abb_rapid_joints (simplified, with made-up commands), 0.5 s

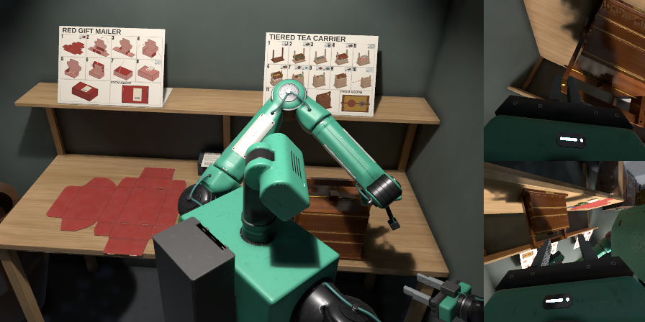R joints 77 84 -90 123 -21 49 -90, 425 -230 987, 0 96 -28, -100 -1 -2, 55. L joints 126 5 -114 107 -99 92 149, 572 12 1061, 63 40 -66, -70 66 -27, 12. Torso joints 567. Base. Camera -415 -506 1868, 54 64 -55, 77 -64 1
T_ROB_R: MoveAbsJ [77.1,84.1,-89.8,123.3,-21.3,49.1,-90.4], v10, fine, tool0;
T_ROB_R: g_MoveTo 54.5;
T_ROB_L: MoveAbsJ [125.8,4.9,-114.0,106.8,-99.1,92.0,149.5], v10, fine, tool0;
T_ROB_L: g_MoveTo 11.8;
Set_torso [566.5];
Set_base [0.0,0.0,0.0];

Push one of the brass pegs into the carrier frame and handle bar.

T_ROB_L: MoveAbsJ [125.7,5.9,-114.5,106.7,-99.9,91.5,148.5], v30, fine, tool0;
T_ROB_L: g_MoveTo 7.3;
Set_base [0.0,-0.1,0.0];
